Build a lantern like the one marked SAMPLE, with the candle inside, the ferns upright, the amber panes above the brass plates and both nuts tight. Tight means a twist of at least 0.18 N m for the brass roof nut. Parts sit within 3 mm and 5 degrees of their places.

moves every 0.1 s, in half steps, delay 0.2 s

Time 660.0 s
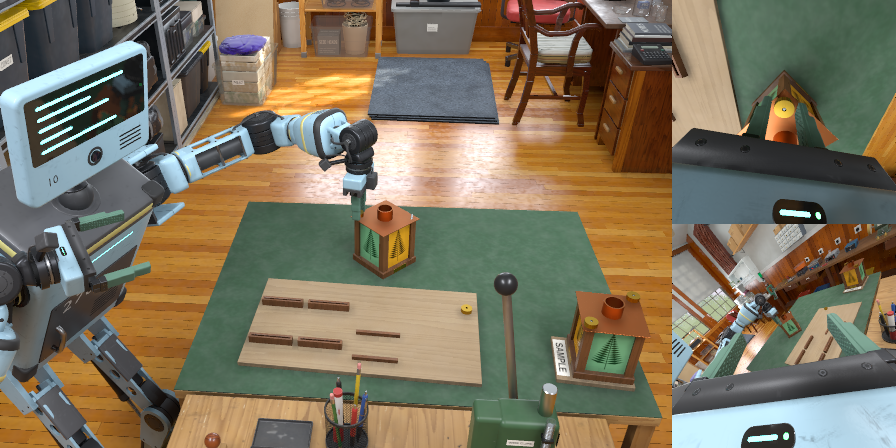C533 R412653477582506557552535422110e341711407 L509723603500600500514500599033e447683645

L500500500500400500500
L500500500500400500500
L500500500500396500500
L500500500498398500500e498492502
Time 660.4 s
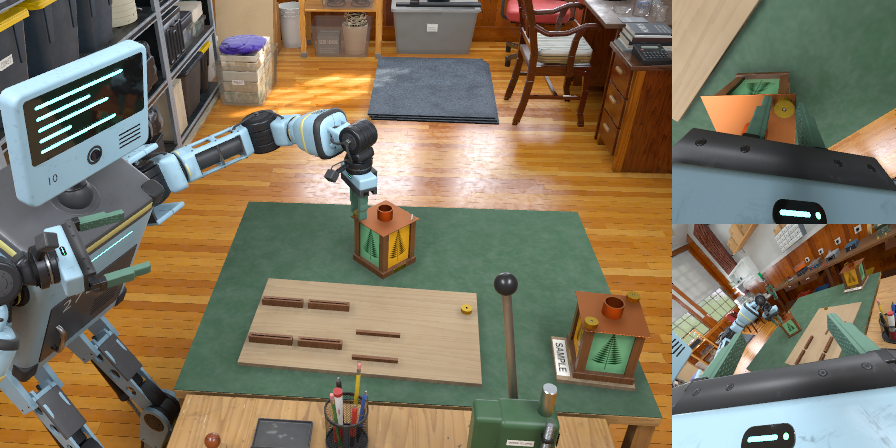C533 R412653477582506557552535422110e341711407 L509723603500600500441500581033e447682645

L500500500498398500500
L500498500500400500500
L500500500500398500500
L500500500500398500500
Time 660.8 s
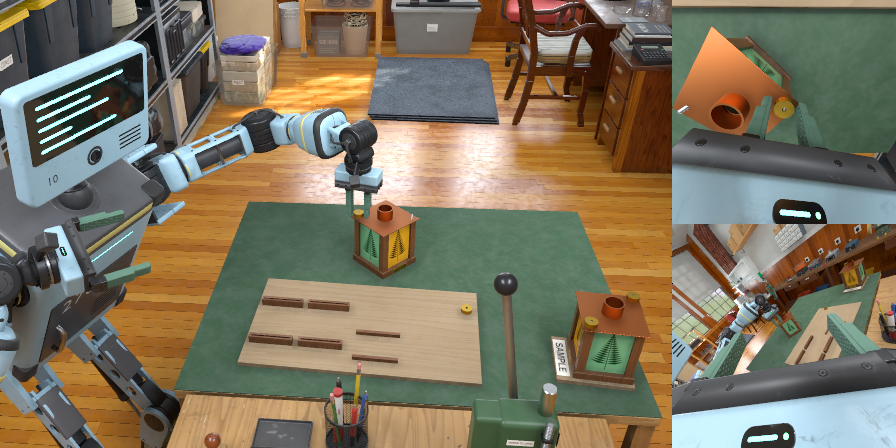C533 R412653477582506557552535422110e341711407 L509722603500600500401500517033e447681645

L500500500500398500500
L500500500500398500500
L500500500500398500500e498492500
L500500500500398500500
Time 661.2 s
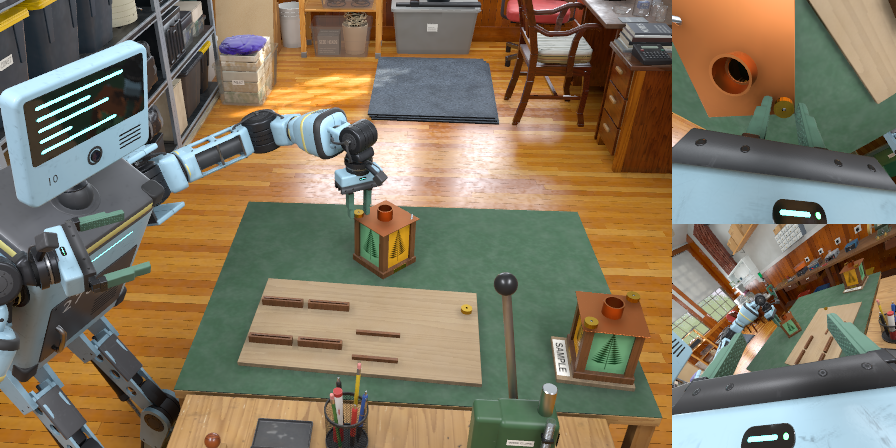C533 R412653477582506557552535422110e341711407 L509722603500600500418500443033e447682645

L500500500500400498500
L500500500500398498500
L500500500498398500500
L500500500498398500500e500494500
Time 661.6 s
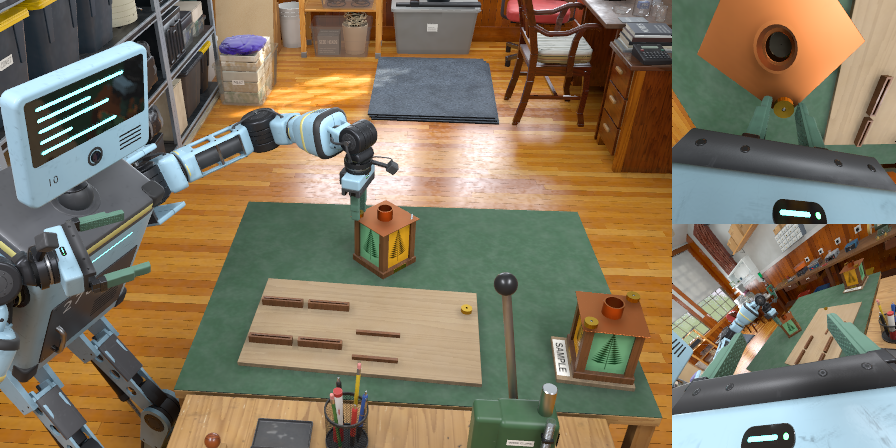C533 R412653477582506557552535422110e341711407 L509723603500600500480501402033e446681645

L500500500500398500500
L500500498500398500500
L500502500500398500500
L500500500500426500500
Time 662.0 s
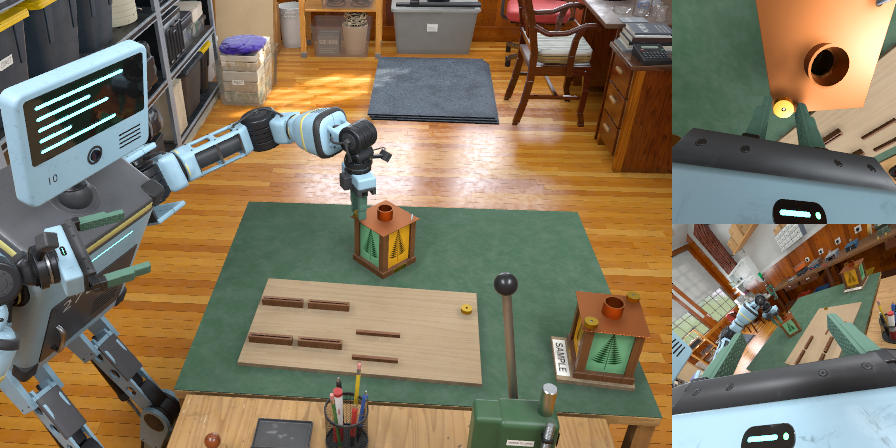C533 R412653477582506557552535422110e341711407 L509723603500600500554500416033e446680645

L500500500500466500500
hold
L500500500500500500467
hold
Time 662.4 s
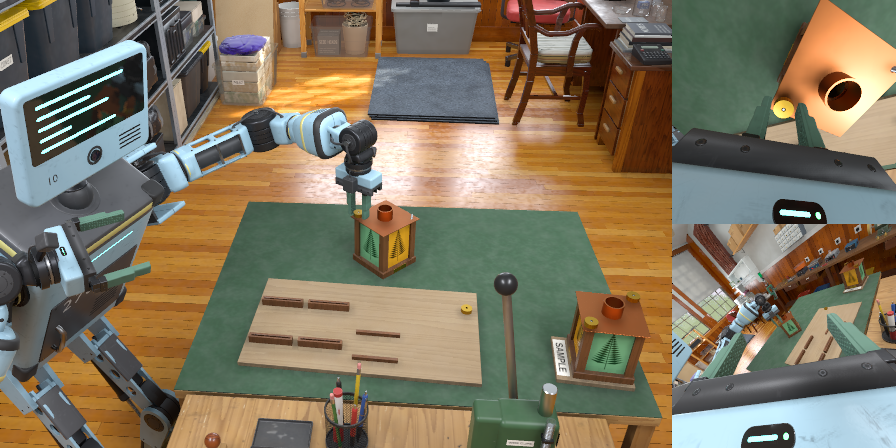C533 R412653477582506557552535422110e341711407 L509723603500600500579500439033e446681645

hold
hold
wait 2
L500500500500542500500
L500500500500584500500e498496502
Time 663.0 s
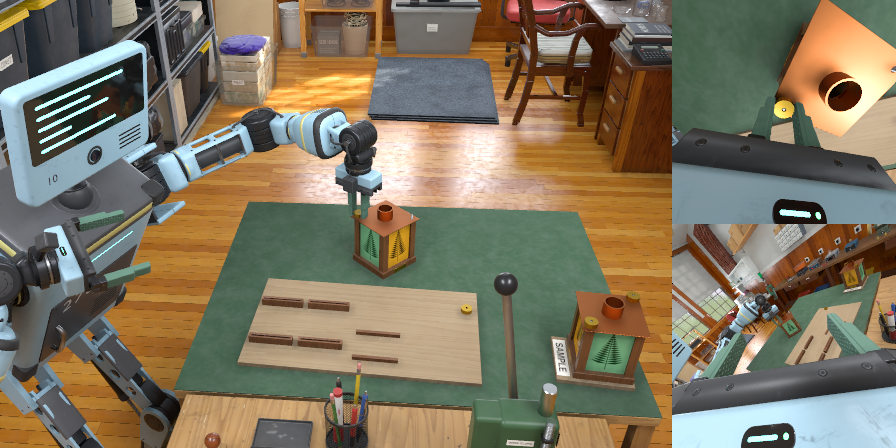C533 R412653477582506557552535422110e341711407 L509723603500600501579500439025e446681645

L500500500500598500500
L500500500500600500500
L500500500500600500500
L500500500500600500500
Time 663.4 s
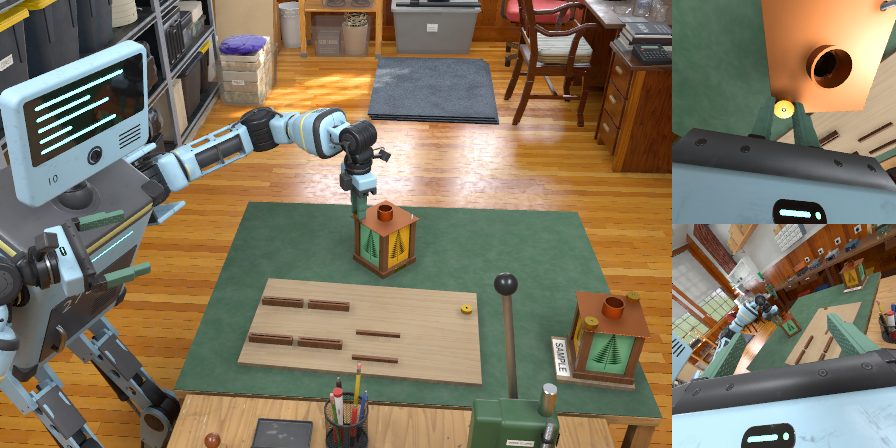C533 R412653477582506557552535422110e341711407 L509723603500600500523500403025e446681645

L500500500502600500500e500496498
L500500500502600500500
L500500500502600500500
L500500500502600500500
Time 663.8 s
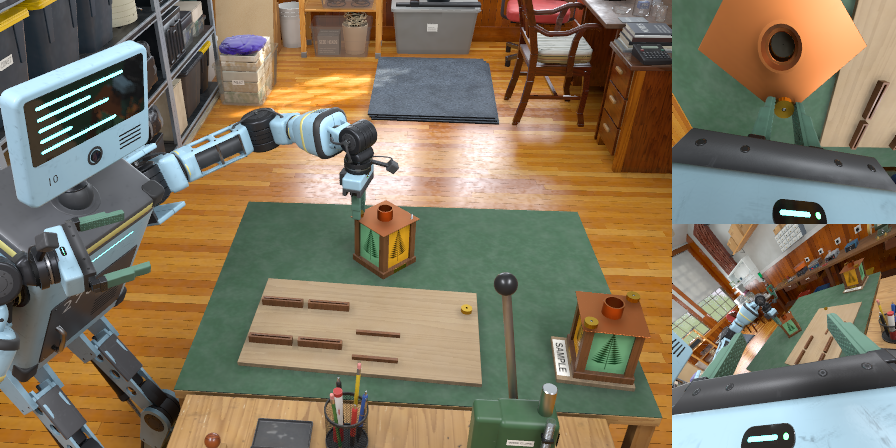C533 R412653477582506557552535422110e341711407 L509723603500600500450500413025e446681645

L500500500500600500500
L500500500500600500500
L500500500500600500500e500498500
L500500500500600500500
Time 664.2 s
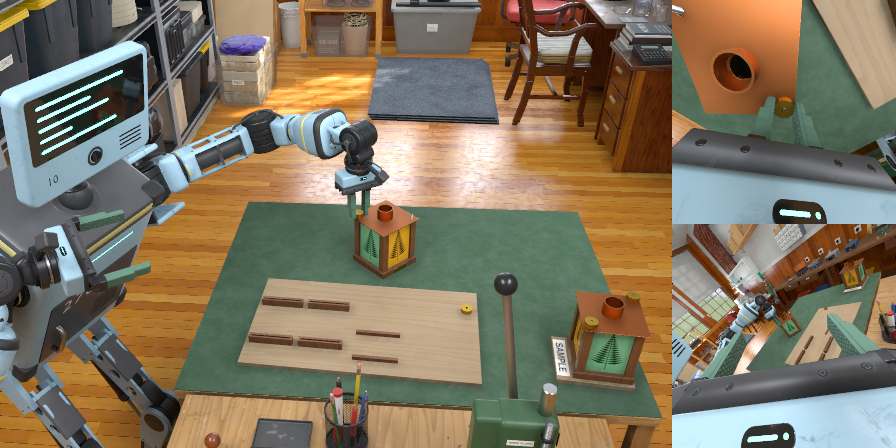C533 R412653477582506557552535422110e341711407 L509723603500600500404500472025e447682645

L500500500500600498500
L500502500500594498500
L500502500500568500500
L500504500500542500500
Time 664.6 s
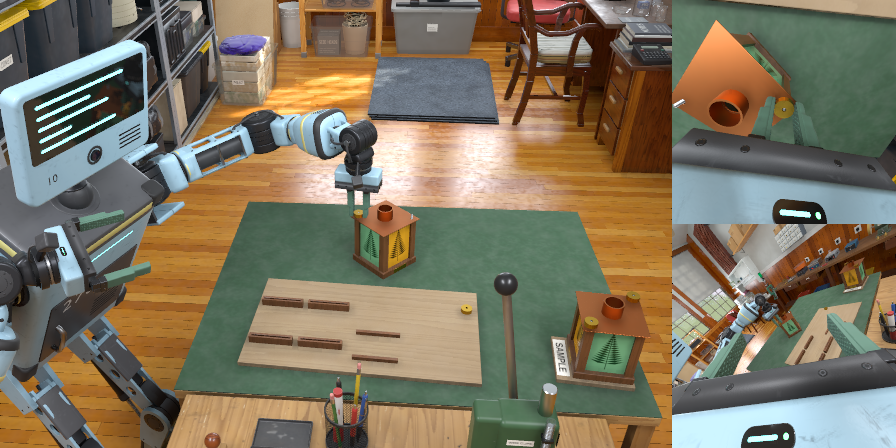C533 R412653477582506557552535422110e341711407 L509723603500600500410500543025e447682645

L500504500500528500500
L500504500500526500500e498496502
L500504500500526500500
L500504500500526500500
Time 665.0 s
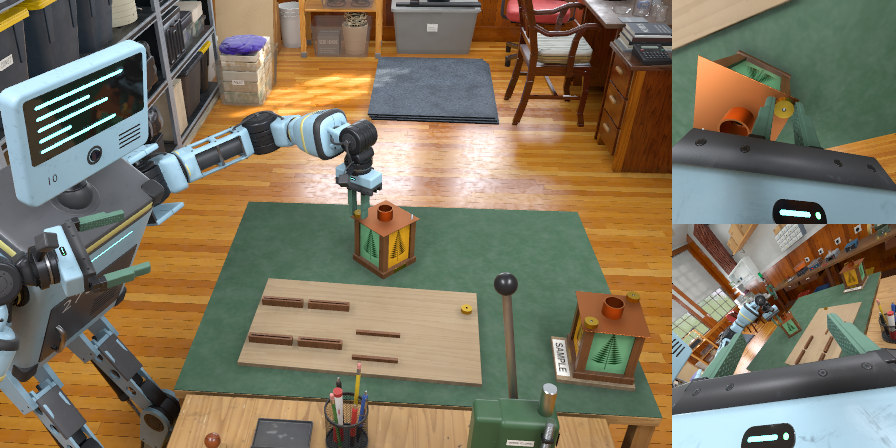C533 R412653477582506557552535422110e341711407 L509723603500600500425500566025e447682645

L500504500500528500500
L500504500500528500500
L500504500500526500500
L500504500500526500500
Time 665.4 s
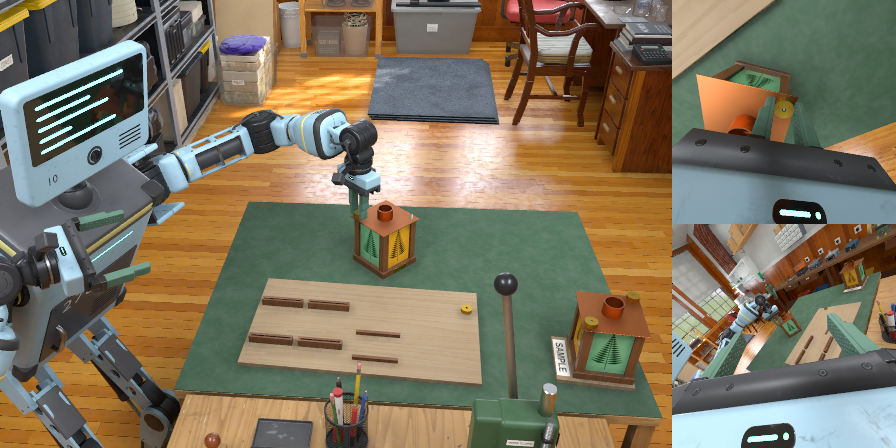C533 R412653477582506557552535422110e341711407 L509723603500600500439500580025e447682645

L500504500500528500500
L500504500500528500500
L500504500500526500500
L500502500500526500500
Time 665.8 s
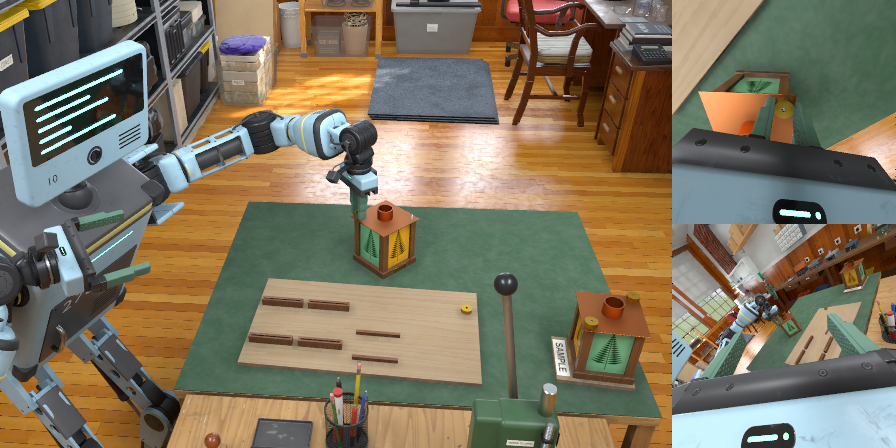C533 R412653477582506557552535422110e341711407 L509723603500600500457500590025e447683645

L502502500500526500500
L502502500500528500500
L500502500500528500500
L500502500500526500500
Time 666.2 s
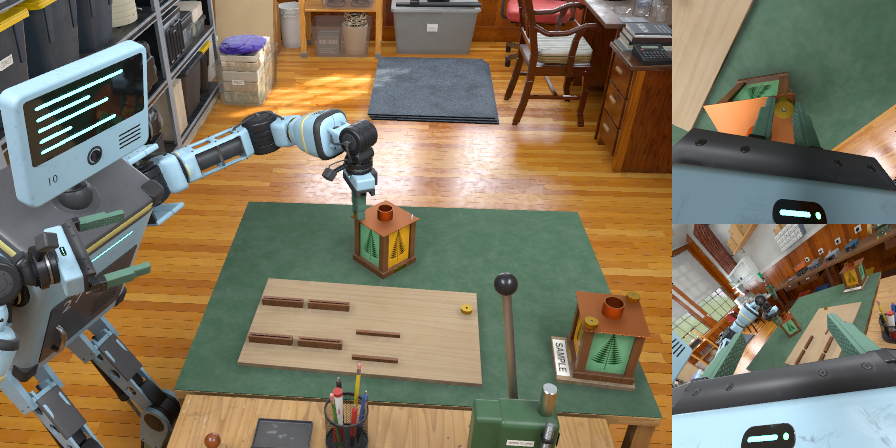C533 R412653477582506557552535422110e341711407 L509723603500600500475500597024e447683645

L500502500500528500500
L500502500500528500500e498496502
L500502500500520500500
L500502500500514500500
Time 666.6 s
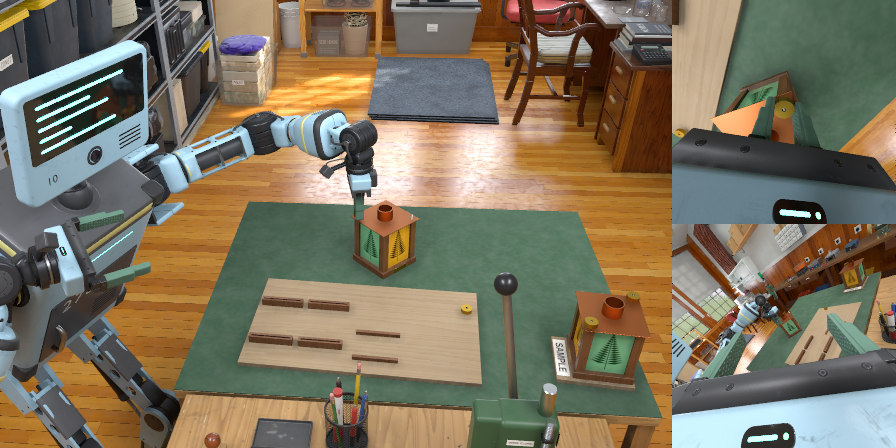C533 R412653477582506557552535422110e341711407 L509723603500600500494500600024e447683645

L500502500500512500500
L500502500500512500500
L500502500500512500500
L500502500500510500500
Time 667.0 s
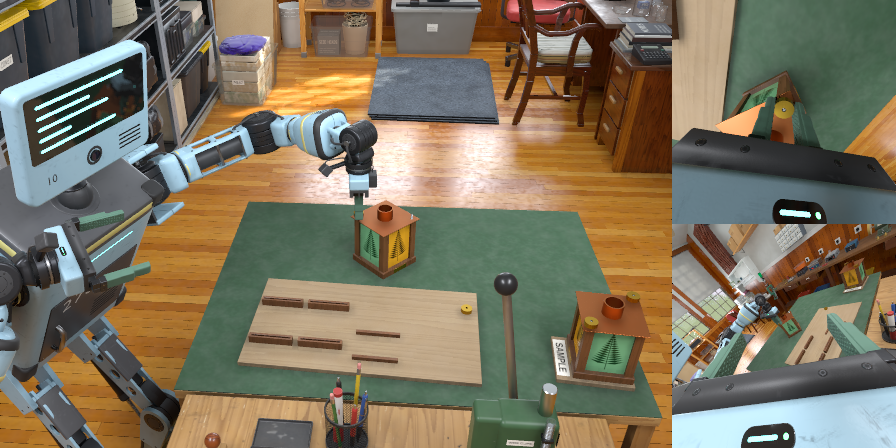C533 R412653477582506557552535422110e341711407 L509723603500600500502500600025e447682645

L500502500500510500500
L500502500500512500500
L500502500500512500500
L500502500500510500500
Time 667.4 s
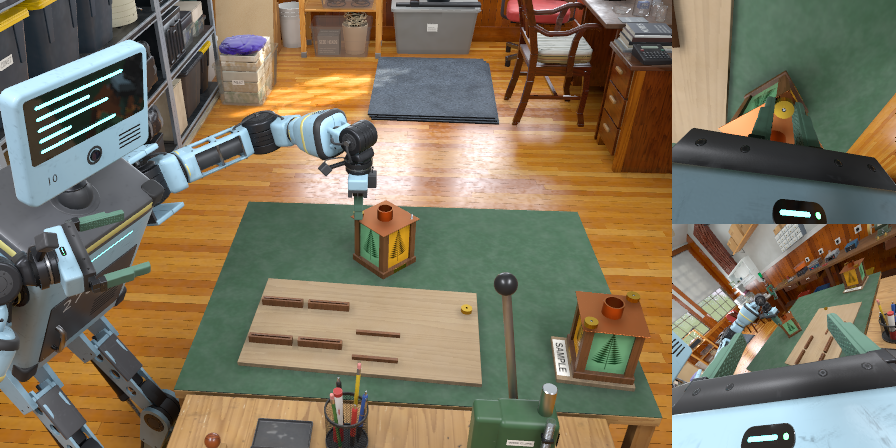C533 R412653477582506557552535422110e341711407 L509723603500600500509500600025e447683645

L500502500500510500500
L500502500500512500500
L500502500500518500500
L500502500500526500500
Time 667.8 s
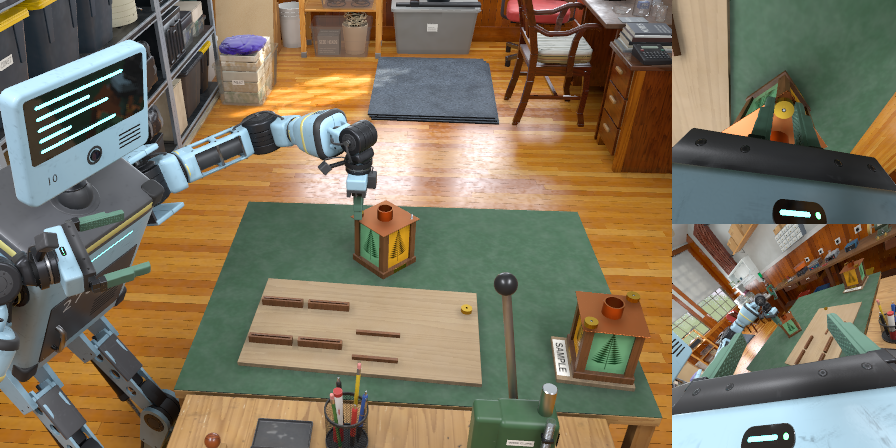C533 R412653477582506557552535422110e341711407 L509723603500600500515500599025e447683645

L500502500500528500500
L500502498500526500500
L500502498500516500500
L500502498500506500500
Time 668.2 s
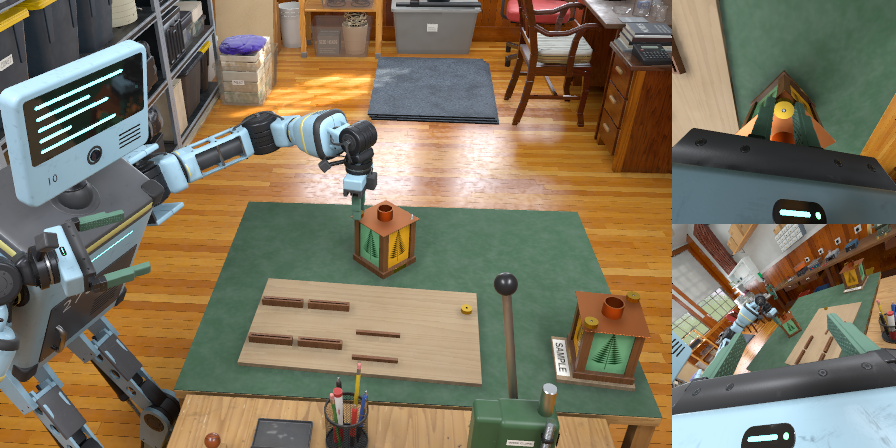C533 R412653477582506557552535422110e341711407 L509723603500600500533500594025e447683645

hold
hold
L500502498500500500510
L500502498500500500508
hold
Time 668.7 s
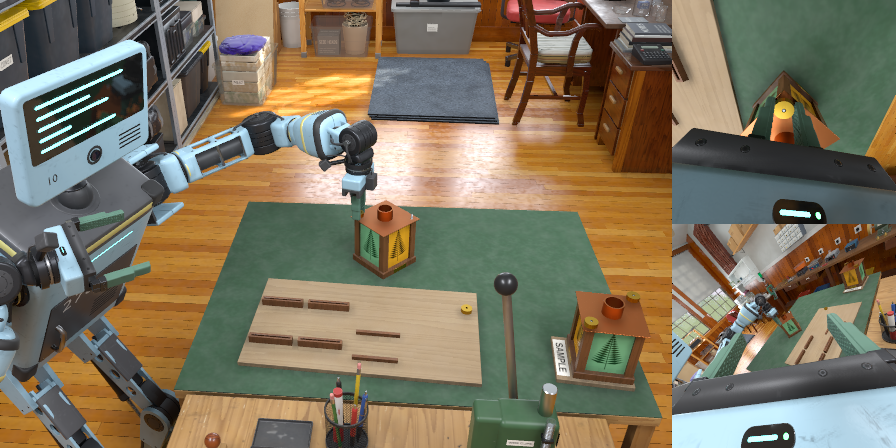C533 R412653477582506557552535422110e341711407 L509723603500600500536500593025e447683645

hold
L500498502500476500500
L500498500500432500500e498490500
L502498500500400500500
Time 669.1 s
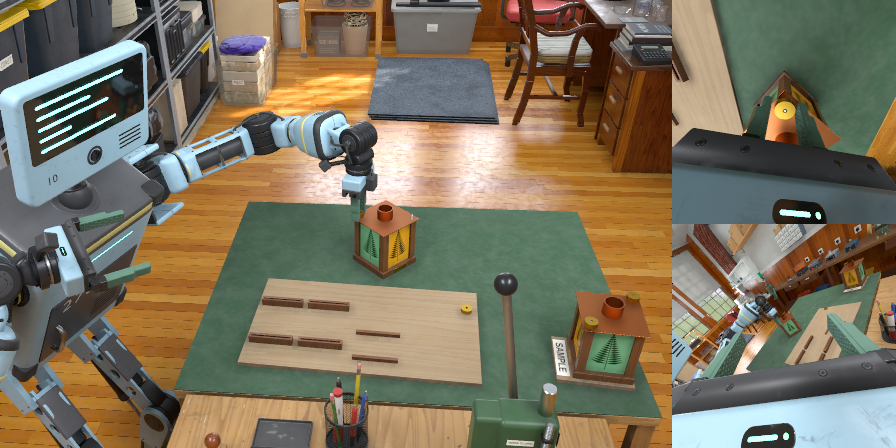C533 R412653477582506557552535422110e341711407 L509723603500600500534500594033e447683645

L500496500500390500500
L500498500500416500500
L500500500500460500500
hold
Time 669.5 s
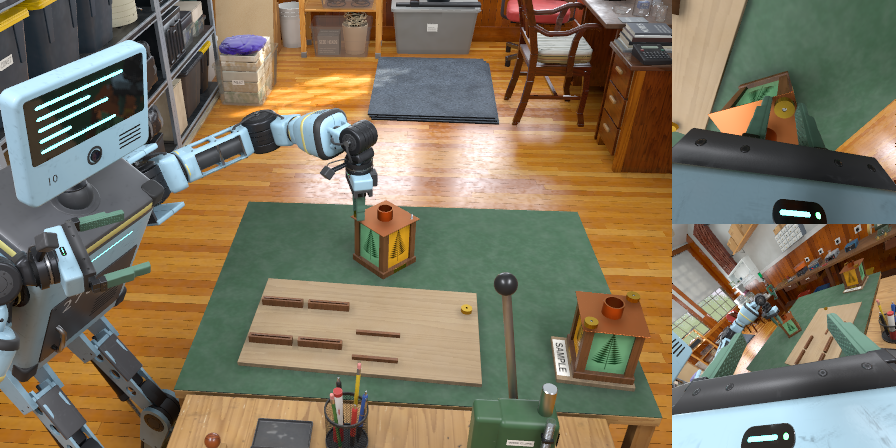C533 R412653477582506557552535422110e341711407 L509723603500600500464500593033e447682645

hold
L500500500500500500467
hold
hold
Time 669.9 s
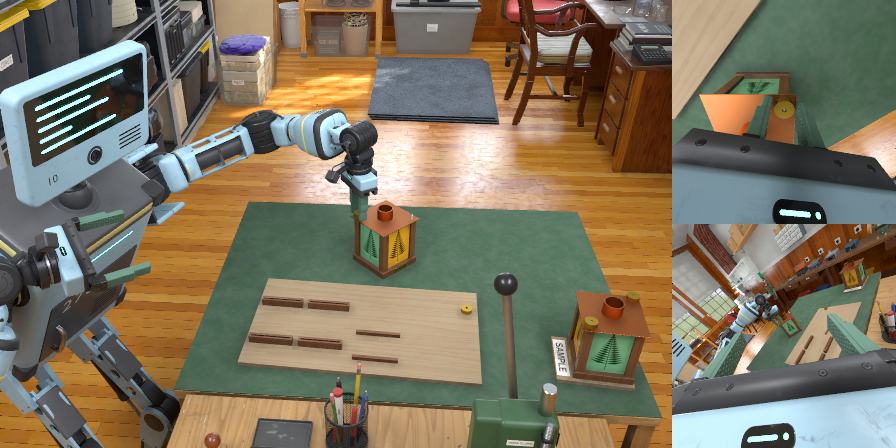C533 R412653477582506557552535422110e341711407 L509723603500600500455500589033e447682645

hold
hold
hold
L500500500498512500500
L500502500500524500500
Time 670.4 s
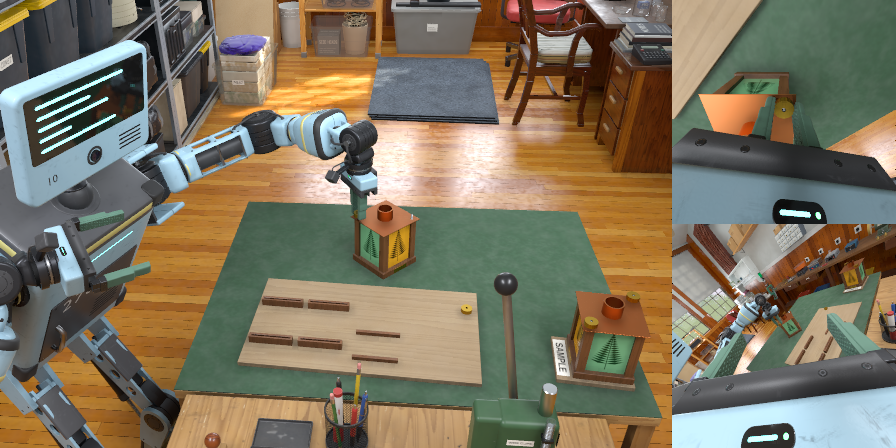C533 R412653477582506557552535422110e341711407 L509723603500600500455500589025e447682645

L500502500500528500500
L500504500500526500500
L500504500500520500500
L500504500500514500500
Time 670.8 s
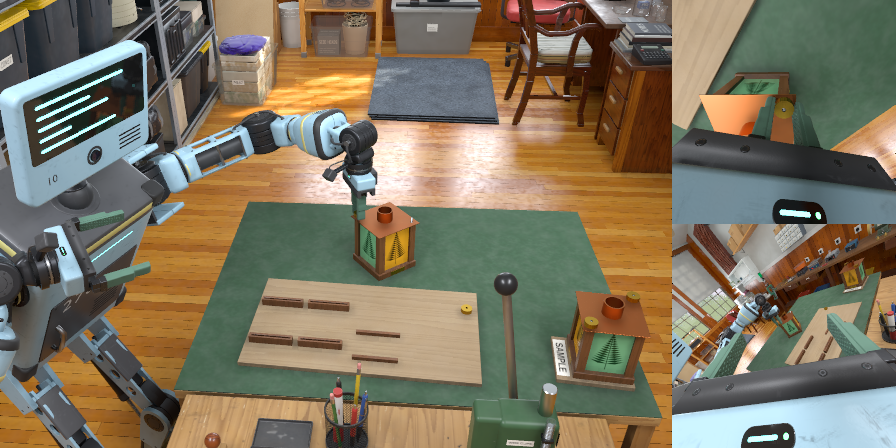C533 R412653477582506557552535422110e341711407 L509723603500600500471500596025e447682645

L500504500500512500500
L500500500500498500500
hold
hold
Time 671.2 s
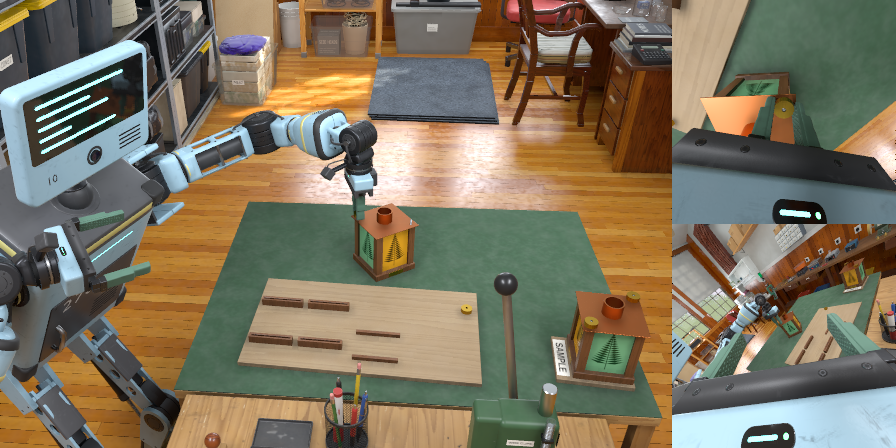C533 R412653477582506557552535422110e341711407 L509723603500600500476500597025e447683645

hold
hold
L500502500500508500500
L500504500500516500500
L500504500500524500500
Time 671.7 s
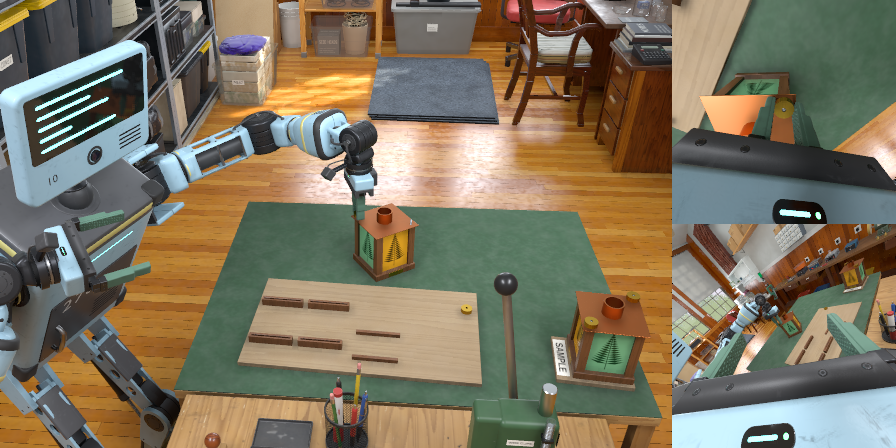C533 R412653477582506557552535422110e341711407 L509723603500600500477500597025e447683645

L500506500500526500500
L500506500500522500500
L500504500500516500500
hold
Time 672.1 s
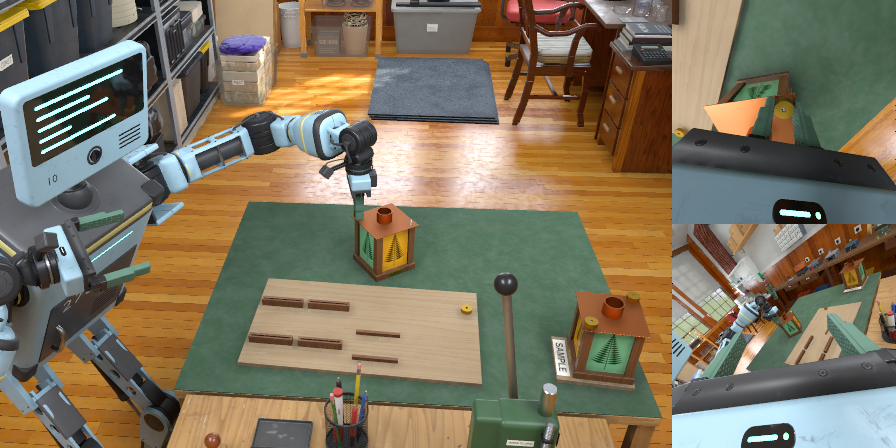C533 R412653477582506557552535422110e341711407 L509723603500600500492500600025e447683645

hold
hold
L500506500500514500500
L500506500500524500500
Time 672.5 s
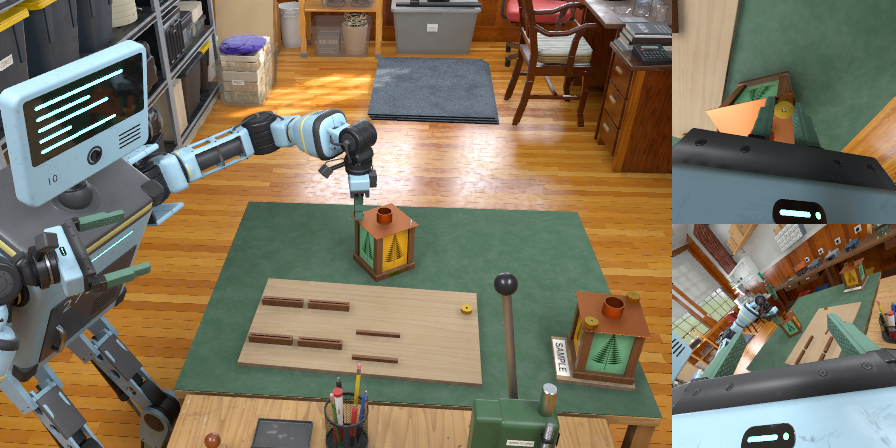C533 R412653477582506557552535422110e341711407 L509723603500600500495500600025e447683645

L500506500502524502500
L502506500502520502500
L502506500500512500500
hold
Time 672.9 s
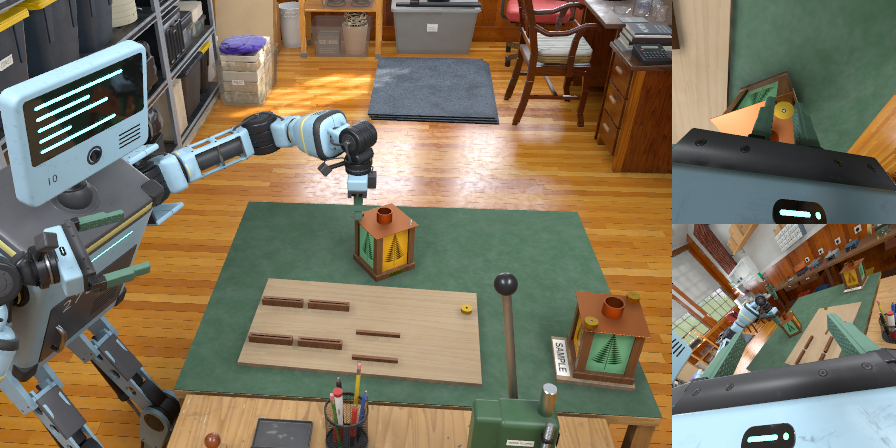C533 R412653477582506557552535422110e341711407 L509723603499600500511500599025e447683645

L500506500500502500500
hold
hold
L500506500500506500500
L500506500500508500500
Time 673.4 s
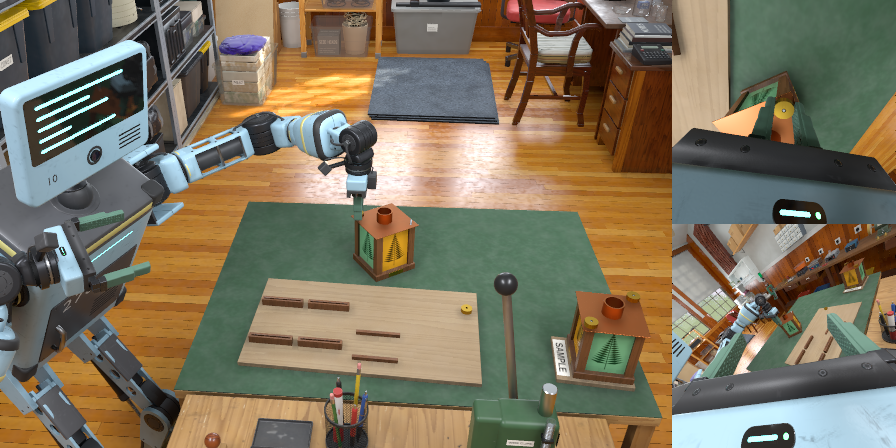C533 R412653477582506557552535422110e341711407 L509723603500600500513500599024e447683645

L502506500500510500500
L502506500500510500500
L500506500500508500500
L500506500500506500500
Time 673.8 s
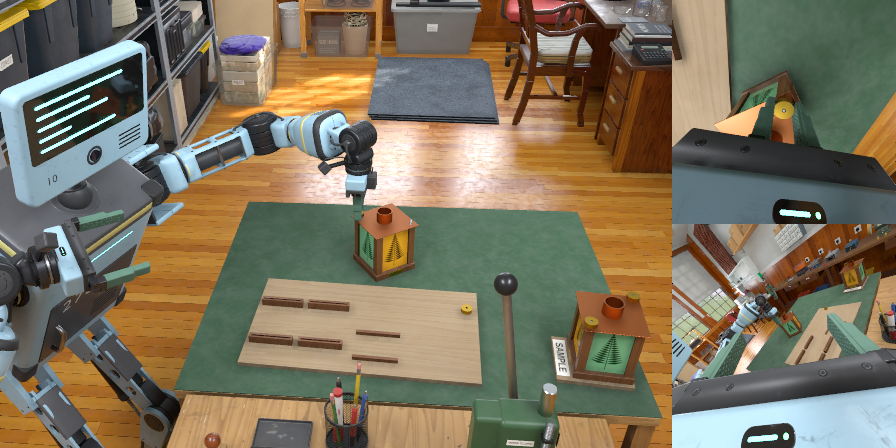C533 R412653477582506557552535422110e341711407 L509723603500600500518500598024e447683645

L502500500500500500500
hold
L502500500500498500500
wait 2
L502502500500510500500
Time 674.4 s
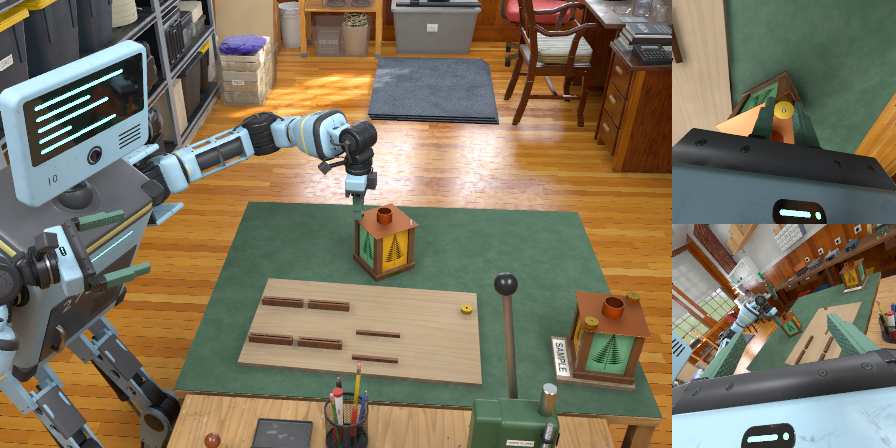C533 R412653477582506557552535422110e341711407 L509723603500600500519500598024e447683645

L502504500500520500500
L500504500500516500500
L500504500500508500514
L500502500
